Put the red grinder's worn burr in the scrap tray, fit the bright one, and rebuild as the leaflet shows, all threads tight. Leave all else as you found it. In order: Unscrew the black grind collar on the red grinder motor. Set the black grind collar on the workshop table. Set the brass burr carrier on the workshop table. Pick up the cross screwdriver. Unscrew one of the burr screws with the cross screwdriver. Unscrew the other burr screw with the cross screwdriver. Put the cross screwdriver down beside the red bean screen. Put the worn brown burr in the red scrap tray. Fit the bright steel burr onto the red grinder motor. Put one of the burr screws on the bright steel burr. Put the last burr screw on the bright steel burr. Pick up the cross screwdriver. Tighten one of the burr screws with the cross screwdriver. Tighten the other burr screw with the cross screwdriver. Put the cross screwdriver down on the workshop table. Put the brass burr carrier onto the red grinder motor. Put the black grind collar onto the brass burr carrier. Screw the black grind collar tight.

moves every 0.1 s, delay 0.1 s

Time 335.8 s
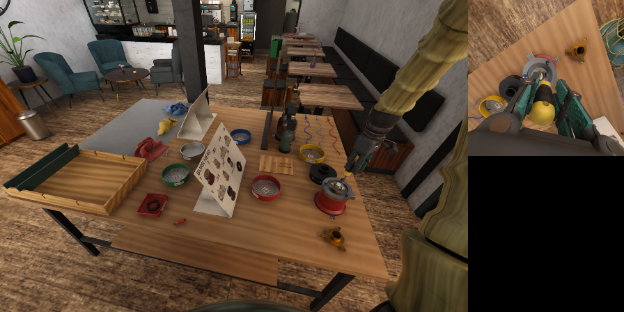C541 R623631392499600502409500458031e587477327 E484540

R493501499498555500500e449509524
R493501500498556500500e449513524
R494501501498556500500e450516524
R495501502499555501500e451519524
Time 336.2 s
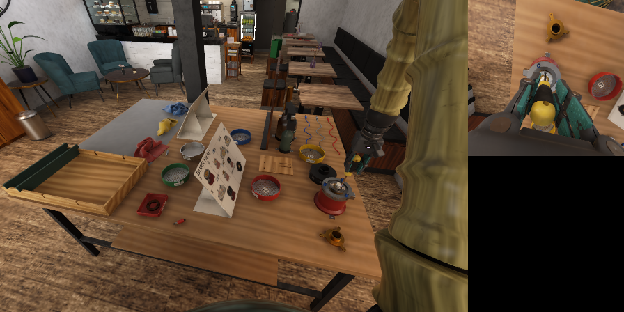C541 R621631392500600501408499540031e568480335 E484540

R495501503499556501500e452522524
R496501505498556500500e453526523
R497501505498555500500e455528523
R498501505498556500500e458530522
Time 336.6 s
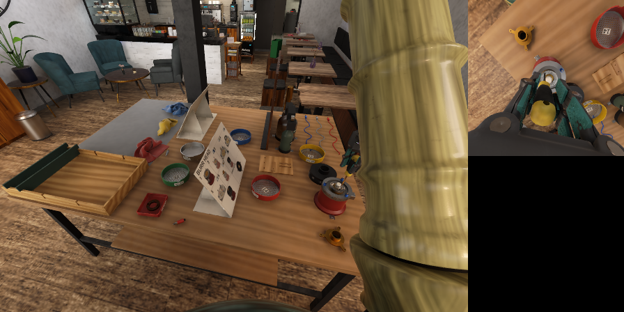C541 R619630393499600501469499595031e548488344 E484540

R500501505499556500500e463531520
R501501504499556500500
R502501504499556500500
R503501503498555500500e474532516
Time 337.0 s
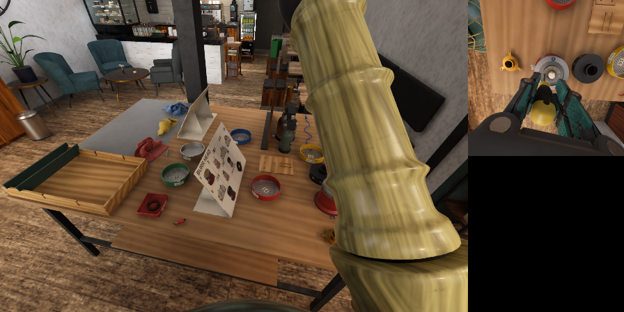C541 R619630395499600501541499591031e533500352 E484540

R504501502499555500500
R504501501499555500500e481530513
R504501500499552500500e484528512
R502501500499533500500
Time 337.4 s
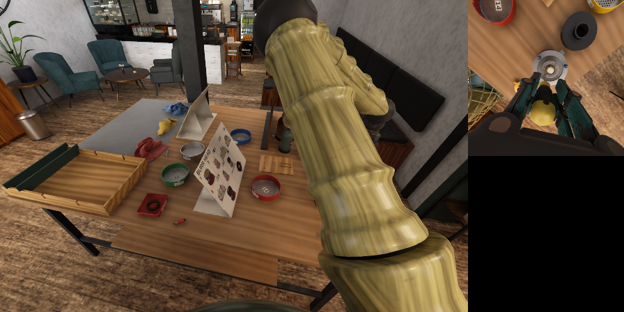C541 R621630397499600501598500521031e524512358 E484540

R500501500499512500500
hold
hold
R499497499
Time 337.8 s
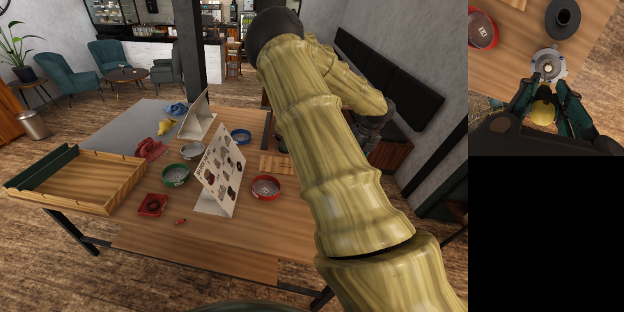C541 R622631398500600500600500490031e521517359 E484540

R499493500499495500500
R497492499499476500500
R495494498500455500500e510478490
R494497497501446500500e513474487
